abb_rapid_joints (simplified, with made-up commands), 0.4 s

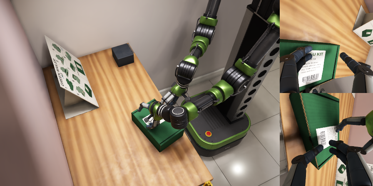R joints -42 25 78 -3 -97 29, 592 162 116, 72 16 -68, 67 14 73, 14, tips 0 -16 146, 12 15 147, -12 14 147. L joints 11 28 66 69 -79 87, 710 176 115, 32 -41 -85, 22 -84 49, 73, tips 0 45 146, 12 -45 147, -12 -45 147. Torso joints 658. Base. Camera 990 780 1158, -24 -57 -79, -91 41 -1
T_ROB_R: MoveAbsJ [-41.9,25.2,78.3,-3.4,-97.1,29.2], v10, fine, tool0;
T_ROB_R: g_MoveTo 13.5;
T_ROB_R: Set_thumb [0.0,-16.1,145.7];
T_ROB_R: Set_index [11.5,14.7,146.6];
T_ROB_R: Set_middle [-11.5,14.4,146.5];
T_ROB_L: MoveAbsJ [11.1,27.8,66.0,69.0,-78.8,87.2], v10, fine, tool0;
T_ROB_L: g_MoveTo 72.6;
T_ROB_L: Set_thumb [0.0,45.0,145.7];
T_ROB_L: Set_index [11.5,-44.6,147.1];
T_ROB_L: Set_middle [-11.5,-45.0,146.7];
Set_torso [658.3];
Set_base [0.0,0.0,0.0];

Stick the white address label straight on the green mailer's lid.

T_ROB_R: MoveAbsJ [-38.8,34.5,61.8,-2.9,-89.9,26.0], v200, fine, tool0;
T_ROB_R: g_MoveTo 13.7;
T_ROB_R: Set_thumb [0.0,-16.6,145.7];
T_ROB_R: Set_index [11.5,14.4,146.7];
T_ROB_R: Set_middle [-11.5,14.6,147.1];
T_ROB_L: MoveAbsJ [11.3,27.8,64.1,70.2,-78.4,85.2], v20, fine, tool0;
T_ROB_L: g_MoveTo 83.4;
T_ROB_L: Set_thumb [0.0,45.5,145.7];
T_ROB_L: Set_index [11.5,-44.7,147.1];
T_ROB_L: Set_middle [-11.5,-66.2,144.9];
